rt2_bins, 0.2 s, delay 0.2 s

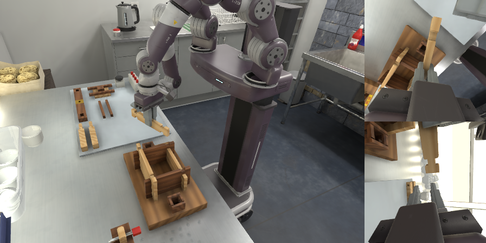R 460 -64 162, 92 30 -24, 21 12 97, 26. L 453 71 181, 0 1 -100, -94 -34 0, 11. Base. Camera 714 712 673, -43 -69 -58, -86 50 4

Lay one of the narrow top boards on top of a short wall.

0 134 95 120 117 164 110 185 124 147 127 127 128 113 255 128 128 128
